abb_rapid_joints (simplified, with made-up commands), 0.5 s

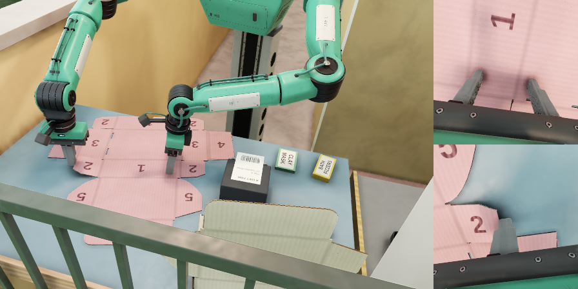R joints 82 11 -119 37 109 -66 -6, 788 -193 808, 1 -2 -100, 50 -87 3, 0. L joints 65 21 -86 80 68 -71 -1, 637 41 796, 8 -15 -99, -87 -50 0, 70. Torso joints 666. Base. Camera 1261 472 1461, -71 -32 -62, -45 89 6
T_ROB_R: MoveAbsJ [82.1,10.7,-118.5,36.5,108.6,-65.8,-5.6], v10, fine, tool0;
T_ROB_R: g_MoveTo 0.0;
T_ROB_L: MoveAbsJ [65.1,21.3,-85.8,80.0,67.9,-71.3,-0.8], v10, fine, tool0;
T_ROB_L: g_MoveTo 69.9;
Set_torso [666.4];
Set_base [0.0,0.0,0.0];

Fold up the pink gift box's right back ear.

T_ROB_R: MoveAbsJ [88.7,12.5,-120.5,48.8,109.4,-66.4,2.9], v150, fine, tool0;
T_ROB_L: MoveAbsJ [64.5,21.0,-86.1,79.1,67.7,-70.4,-1.2], v20, fine, tool0;
T_ROB_L: g_MoveTo 70.0;
Set_torso [664.9];
Set_base [-0.1,0.1,0.0];
